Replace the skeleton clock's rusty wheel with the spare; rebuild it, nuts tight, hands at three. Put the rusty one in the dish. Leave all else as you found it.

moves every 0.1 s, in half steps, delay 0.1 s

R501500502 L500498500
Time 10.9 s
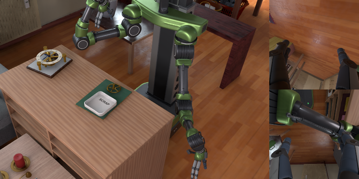C542 R462767721500600500438500422126t500425646i512574647m488574647e423792696 L616889502506588452564533570126t500575645i512426647m488426647e598852600

R501498502 L500496500
R500494502e500496498 L502492500e500492500
R500486502e500488498 L501484502e500486500
R500478502e500480498 L501476502e500476500
R501470502e500472498 L500468502e500470500
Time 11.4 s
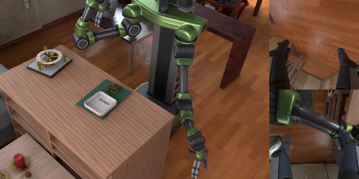C542 R462766721500600500438500422126t500425646i512574647m488574647e423791696 L616888502506588452564533570126t500575645i512426647m488426647e599851600

R501462502e501464496 L500462502e498462500
R501456502e501458496 L500454500e498456500
R501448502e501450496 L500448500e500452498
R501442502e500444498 L502440500e499450496
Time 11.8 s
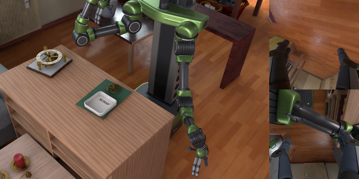C542 R462759721500600501438500422126t500425646i512574647m488574647e423784696 L616880502506588452564533570126t500575645i512426647m488426647e598845600

R500442502e500446498 L501442502e500450498
R500446502e500450498 L501444502e500450498
R500452502e500454498 L500450502e498450500
R501454502e501456496 L500450502e498450500
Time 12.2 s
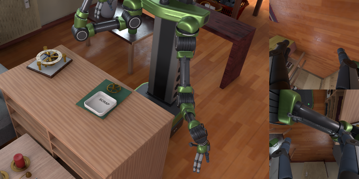C542 R462750721500600500438500422126t500425646i512574647m488574647e423774696 L616871502506588452564533570126t500575645i512426647m488426647e599836600

R501452502e501454496 L500450502e498450500
R501450502e501454496 L500450502e500450500
R501448502e500452498 L500448500e500450498
R501452502e500454498 L500450500e500450498
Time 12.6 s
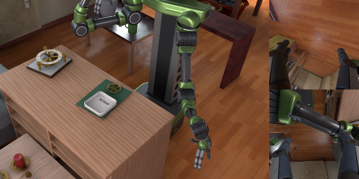C542 R462740721500600501438500422126t500425646i512574647m488574647e423765696 L616861502506588452564533570126t500575645i512426647m488426647e598827600

R501454502e500456498 L502452500e500450500
R500452502e500454498 L501450502e500450500
R500450502e500454498 L501450502e500450500
R500452502e500454498 L500450502e498450500
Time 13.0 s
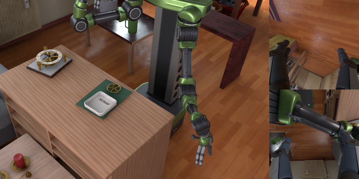C542 R462731721500600500438500422126t500425646i512574647m488574647e423757696 L616853502506588452564533570126t500575645i512426647m488426647e599818600

R501452502e501456496 L500452502e498450500
R501450502e501452496 L500448502e498450500
R501448502e501452496 L501448502e500450498
R501450502e500452498 L501448502e500450498
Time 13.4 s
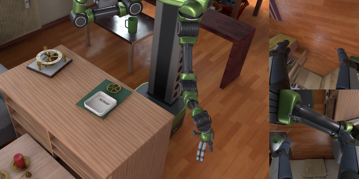C542 R462723721500600500438500422126t500425646i512574647m488574647e423748696 L616845502506588452564533570126t500575645i512426647m488426647e598810600

R501452502e500454498 L502450500e500450498
R501452502e500456498 L500450500e499450498
R500452502e500456498 L500450500e499450498
R500452502e500456498 L500450502e498450500
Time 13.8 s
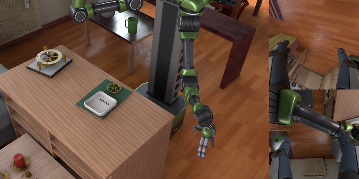C542 R462713721500600500438500422126t500425646i512574647m488574647e423739696 L616835502506588452564533570126t500575645i512426647m488426647e599801600

R501452502e500456498 L501450502e500450500
R501450504e500452498 L501448502e500450500
R501450504e500454498 L501450502e500450500
R501452502e500456498 L500450502e498450500
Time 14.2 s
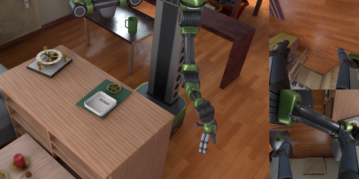C542 R462706721500600500438500422126t500425646i512574647m488574647e423730696 L616827502506588452564533570126t500575645i512426647m488426647e599792600

R501452502e501454496 L500450502e498450500
R501452502e503456497 L500450502e499450498
R501450502e501454496 L500450502e499450498
R501450502e501454496 L501450502e499450498
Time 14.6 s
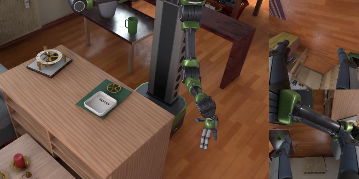C542 R462696721500600500438500422126t500425646i512574647m488574647e423721696 L616817502506588452564533570126t500575645i512426647m488426647e599783600

R500452502e500454498 L501450502e499450498
R500452502e500456498 L501450502e500450498
R501452504e500454498 L500450500e499450498
R501452504e500456498 L500452500e499450498
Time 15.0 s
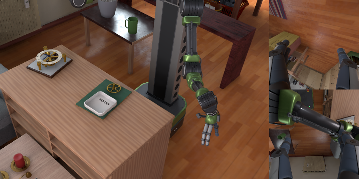C542 R462687721500600500438500422126t500425646i512574647m488574647e423713696 L616809502506588452564533570126t500575645i512426647m488426647e599774600

R501452502e501454496 L500450502e499450498
R501450502e501454496 L501448502e498450500
R501452502e503456497 L501450502e500450500
R501452502e500456498 L501450502e500450500
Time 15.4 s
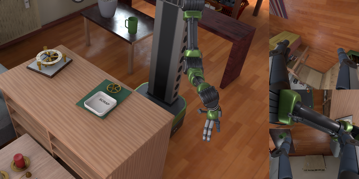C542 R462678721500600500438500422126t500425646i512574647m488574647e423704696 L616800502506588452564533570126t500575645i512426647m488426647e599766600

R501454502e502458499 L501452502e498450500
R500458502e502462499 L500456502e498450500
R499466504e502470499 L500464502e498454500
R501474504e502476499 L500472502e498466500
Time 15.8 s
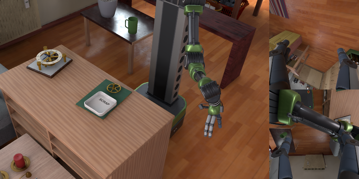C542 R462671721500600500438500422126t500425646i512574647m488574647e423696696 L616793502506588452564533570126t500575645i512426647m488426647e599757600

R501482502 L501480502e500478500
R501488502
hold
hold
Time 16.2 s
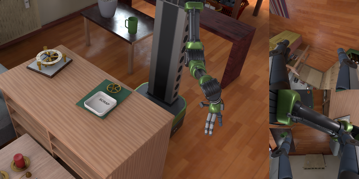C542 R462668721500600501438500422126t500425646i512574647m488574647e423692696 L616789502506588452564533570126t500575645i512426647m488426647e599752601

hold
hold
R501494504 L500492502
R501484502e501486496 L500482502e499482498
R501468502e503472497 L500466502e499466498
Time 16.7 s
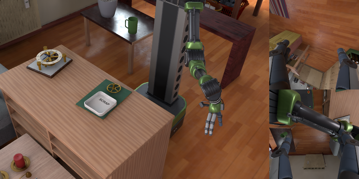C542 R462667721500600501438500422126t500425646i512574647m488574647e423692696 L616789502506588452564533570126t500575645i512426647m488426647e599752600

R501452502e501456496 L501450502e499452498
R501442504e501444496 L501440502e499448496
R501442504e501446496 L501442502e499448496
R501444504e501448496 L501442502e499448496
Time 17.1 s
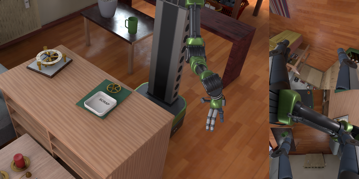C542 R462658721500600500438500422126t500425646i512574647m488574647e423684696 L616780502506588452564533570126t500575645i512426647m488426647e599745600

R501448502e501452496 L500446502e499448498
R501450502e501452496 L500448502e499448498
R501452502e503454497 L500450502e499448498
R501452502e503456497 L501450502e498450500
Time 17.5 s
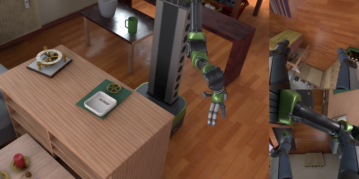C542 R462649721500600500438500422126t500425646i512574647m488574647e423674696 L616771501506588452564533570126t500575645i512426647m488426647e599736600

R501452504e503456497 L501452502e500450500
R501450504e501454496 L501448502e499450498
R499452504e500456498 L501450502e499450498
R500454502e503456497 L501450502e499450498
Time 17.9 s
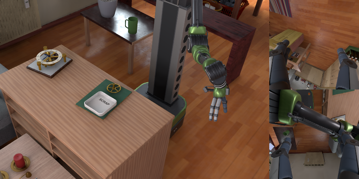C542 R462641721500600501438500422126t500425646i512574647m488574647e423666696 L616763502506588452564533570126t500575645i512426647m488426647e599728600

R501458502e503462497 L501456502e498450500
R501466502e503470497 L500466502e498454501
hold
hold
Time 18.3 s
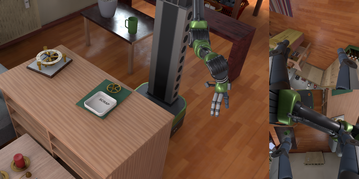C542 R462633721500600500438500422126t500425646i512574647m488574647e423658696 L616755501506588452564533570126t500575645i512426647m488426647e599719600

hold
hold
hold
L501496502
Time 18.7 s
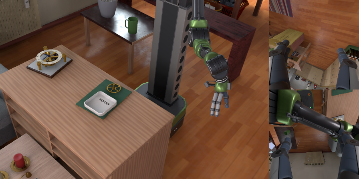C542 R462633720500600500438500422126t500425646i512574647m488574647e423657696 L616755501506588452564533570126t500575645i512426647m488426647e599718601

Rt500503500i500497500m500497500
R506498499497504495500t500512500i500489500m500489500
R512498493494510490500i500488500m500488500
R520496476487522478500t500511499i500489499m500489499
R528492459481536467500t500510499i500490499m500490499
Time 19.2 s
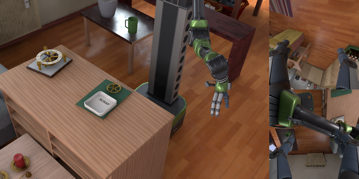C542 R464633719504600498435501424109t500436646i512562647m488562647e423658697 L616755501506588452564533570126t500575645i512426647m488426647e599718600

R525488436473548457500t500511500i500489500m500489500
R519484420466554451500t500512500i500488500m500488500
R502484404460558450500t500508500i500495500m500495500
R485484396458560451500t500509500i500493500m500493500
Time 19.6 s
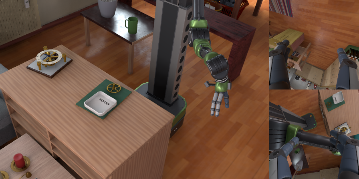C542 R468631707526594478417510445082t500449645i512549647m488549647e421663703 L616755501506588452564533570126t500575645i512426647m488426647e599718600

R464492391457562453500t500502500i500497500m500497500
R450500390456560453500t500502500i500499500m500499500
R436512389456560453500t500516498i500488499m500488499
R427522389456558453500t500502500i500497500m500497500
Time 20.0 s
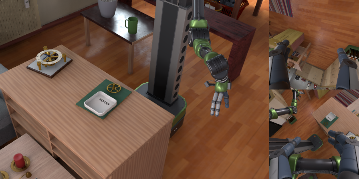C542 R464629688537577449408524470075t500454645i512546647m488546647e422676712 L616754502506588452564533570126t500575645i512426647m488426647e599718600

R421536387457558453500 L501498502
R419548389457556453500
R419560389459556454500
R419570389459556454500
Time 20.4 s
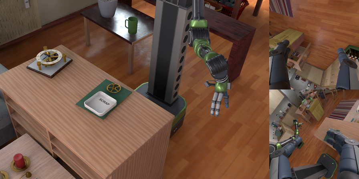C542 R450634667533550420412547493068t500457645i512542647m488542647e433699715 L616754502506588452564533570126t500575645i512426647m488426647e599718600

R421578389461556454500
R423582390463558455500
R422586392467558455500
R420590393469560456500
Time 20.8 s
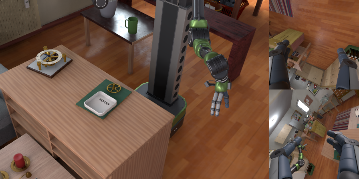C542 R433648643509519402433574508069t500456645i512543647m488543647e456722714 L616754502506588452564533570126t500575645i512426647m488426647e599718600

R417596397475562459500
R412598400478562462500
R410600403483564465500
R409600407485564466500
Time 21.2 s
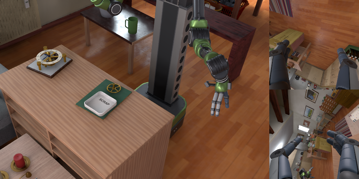C542 R417665624476505403458589515069t500456645i512543647m488543647e478734714 L616755501506588452564533570126t500575645i512426647m488426647e599718600

R410598411489566467500
R413596414494566466500
R420594420497568467500
R429590424500568465500
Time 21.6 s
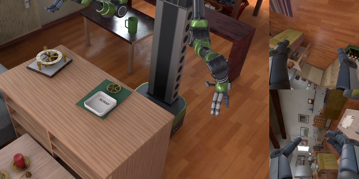C542 R400682608442509419485597522069t500456645i512543647m488543647e486735710 L616755501506588452564533570126t500575645i512426647m488426647e599718600

R444586434500568463500
R456582443501568459500
R475580455502566455500
R493578468505566452500
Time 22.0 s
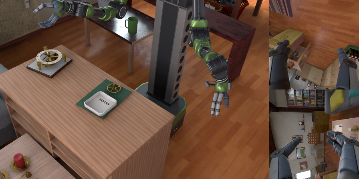C542 R389698596418526449517596522069t500456645i512543647m488543647e485731698 L616755501506588452564533570126t500575645i512426647m488426647e599718600

R513578487504564448500
R530578505503562443500
R545584527501560441500
R555590546500558438500
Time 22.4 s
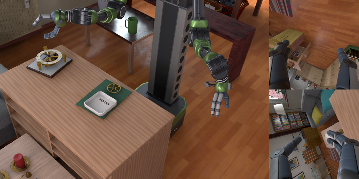C542 R391713595417554483553584510069t500456645i512543647m488543647e484723682 L616755501506588452564533570126t500575645i512426647m488426647e599718601

R564600570498556438500
R568608588496552437500
R570614607491548440500
R568616621488546444500
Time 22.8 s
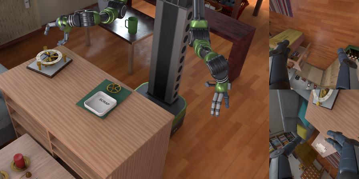C542 R401730605438578504577562490069t500456645i512543647m488543647e485720678 L616755501506588452564533570126t500575645i512426647m488426647e599718601

R569618635486544447500
R573614646485542451500
R579608654484540455500
R584598659483538459500
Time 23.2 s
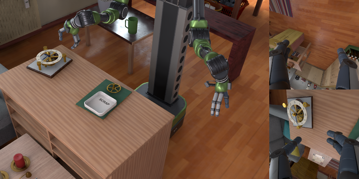C542 R417754631472596509587529460069t500456645i512543647m488543647e487728690 L616755501506588452564533570126t500575645i512426647m488426647e599718601

R584582651484536463500
R579564635484532470500
R564542603487524476500
R545524570491516484500
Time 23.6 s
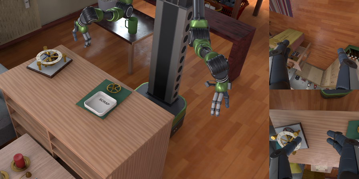C542 R432768656495600503580506441069t500456645i512543647m488543647e495737710 L617754502506588452564533570126t500575645i512426647m488426647e599718601

R524510538
R510504517
hold
hold
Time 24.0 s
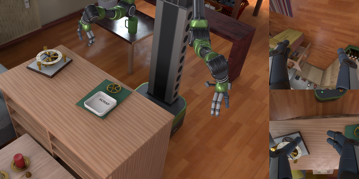C542 R436770663500600500578500437069t500456645i512543647m488543647e500739718 L616755501506588452564533570126t500575645i512426647m488426647e599718600

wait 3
R499500504
R499500506
hold
hold
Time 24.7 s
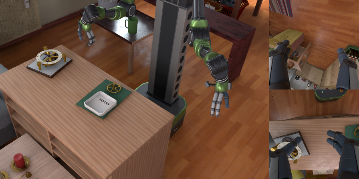C542 R436770663500600501578500437069t500456645i512543647m488543647e500739718 L616755501506588452564533570126t500575645i512426647m488426647e599718600

R499498504
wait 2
B500498501
B501490504
B502479508
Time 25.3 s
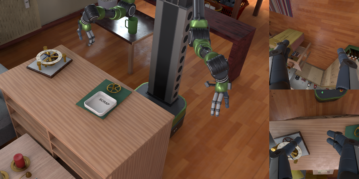C542 R436770663500600501578500437069t500456645i512543647m488543647e500739718 L616755501506588452564533570126t500575645i512426647m488426647e598718601

B504467512
B505456516
B506447520
B507441522
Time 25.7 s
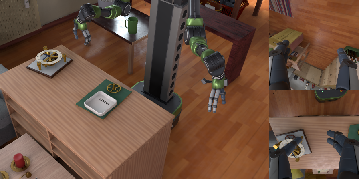C542 R427770666500600501580501440069t500456645i512543647m488543647e488739723 L613755510507588453561533572126t500575645i512426647m488426647e591718609

B507437524
B507436525
B508436525
B508439523
